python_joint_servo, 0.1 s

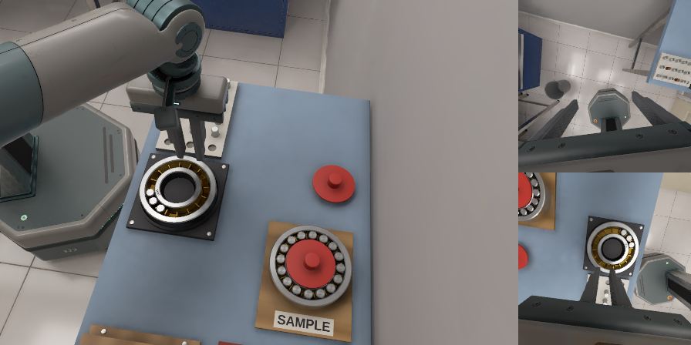R joints 106 75 -114 111 -89 81 -34, 501 -486 67, 0 0 -100, -93 36 0, 22. L joints 109 16 -90 102 -71 91 -93, 520 -14 252, 0 0 -100, 0 -100 0, 128. Torso joints 692. Camera 511 -854 620, 15 48 -87, 97 -23 4
right.servo_j([1.847, 1.314, -1.983, 1.939, -1.562, 1.413, -0.598])
right.gripper.move(0.022)
left.servo_j([1.904, 0.271, -1.566, 1.789, -1.239, 1.592, -1.618])
left.gripper.move(0.128)
torso.move(0.692)

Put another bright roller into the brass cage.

right.servo_j([1.793, 1.170, -1.967, 1.893, -1.552, 1.359, -0.502])
left.servo_j([1.905, 0.270, -1.566, 1.790, -1.238, 1.592, -1.617])
